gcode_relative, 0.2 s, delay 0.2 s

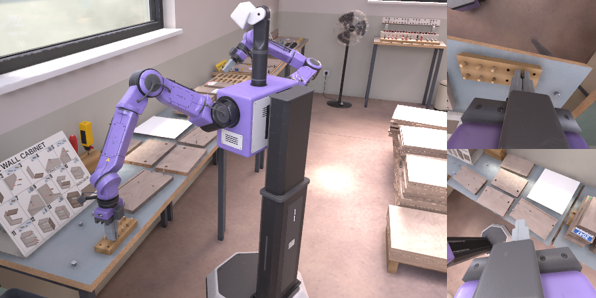R 459 -269 1176, 32 60 -73, 88 -47 0, 0. L 118 692 847, 0 1 -100, -39 92 1, 6. Base. Camera -860 1262 1663, 59 -69 -42, -75 -66 1

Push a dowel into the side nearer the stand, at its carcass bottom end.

T2 G91 G1 X31.8 Y-19.2 Z26.7 A0.3 B-0.1 C-9.2 S0.0
